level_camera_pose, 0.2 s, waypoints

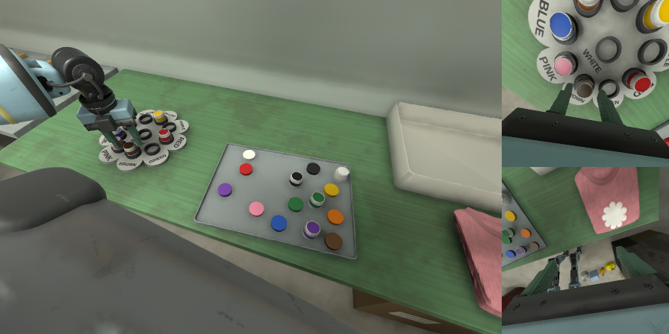R 395 233 56, 0 100 0, 91 0 -42, 110. L -352 408 412, 0 100 0, 97 0 25, 47. Base. Head 25 52. Camera 1316, 0 78 62, 100 0 0
R599558264500600500591500458110 L412602353500600500597500525047 B500500500 E500500

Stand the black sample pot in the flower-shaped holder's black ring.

L430597350500600500597500524047
